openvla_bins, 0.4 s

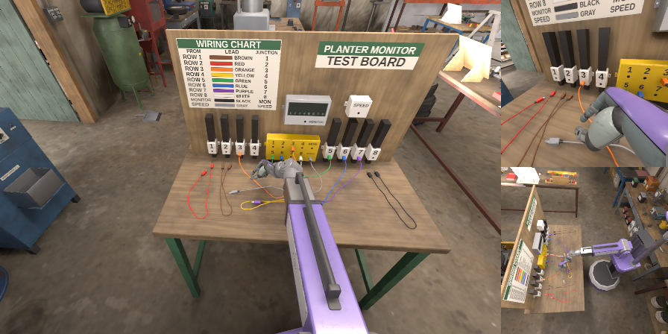R 12 39 1020, -65 55 52, 3 -67 75, 0, tips 15 37 122, 16 62 122, 6 36 87, -9 32 78, -18 32 70. Base. Camera 1692, 0 -74 -67

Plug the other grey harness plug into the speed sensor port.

108 170 158 127 104 112 2 128 126 129 128 130 128 128 128 128 128 128 128 129 129 128 128 128 128
